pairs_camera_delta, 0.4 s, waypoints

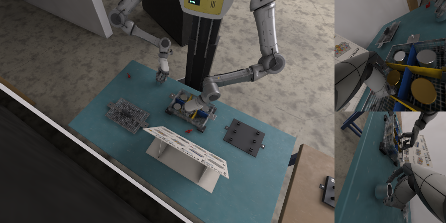R -57 -227 1218, -47 62 62, 42 78 -46, 23, tips 14 21 134, 26 74 136, 7 47 75, -11 43 66. L 132 8 1091, 3 49 87, 97 -21 9, 24, tips 14 -21 134, 16 -75 135, 7 -48 68, -11 -47 60. Base. Camera 1843, -3 -49 -87

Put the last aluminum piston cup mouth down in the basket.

R: position x=-19 y=+7 z=-48 rotation rx=-2.1 ry=+13.9 rz=+0.6 grip=-14 thumb thumb_x=+5 thumb_y=+35 thumb_z=-11 index index_x=-5 index_y=-33 index_z=-14 middle middle_x=+0 middle_y=+0 middle_z=-5 ring ring_x=+0 ring_y=+1 ring_z=-5 | L: position x=+1 y=-3 z=-6 rotation rx=+0.1 ry=+0.1 rz=-0.1 grip=+5 thumb thumb_x=+0 thumb_y=+4 thumb_z=+0 index index_x=+1 index_y=-5 index_z=+0 middle middle_x=+0 middle_y=+0 middle_z=+2 ring ring_x=+0 ring_y=+1 ring_z=+1 | base forward=+0 left=+0 turn_left=+0.0
